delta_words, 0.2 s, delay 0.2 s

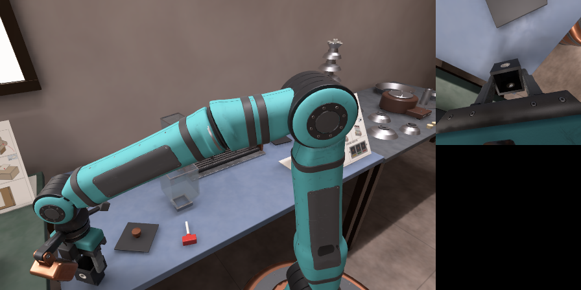R -338 596 418, -1 100 0, 97 1 -24, 53. Base. Camera 668, 0 50 86, 100 1 0

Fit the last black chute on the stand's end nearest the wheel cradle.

R right 25 up 60 away 59 cw 14 close 10 B500500500
